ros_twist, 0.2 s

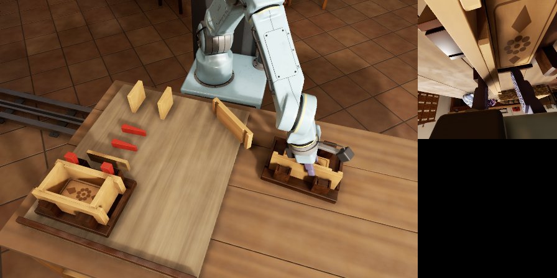R 539 374 73, 5 42 -91, -99 13 0, 34. Camera 987 227 689, -60 -16 -78, -26 97 0

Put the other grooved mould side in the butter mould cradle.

twist: {linear: {x: 0.007, y: 0.002, z: 0.005}, angular: {x: 0.00, y: 0.00, z: 0.00}}
gripper: {position: 0.034}
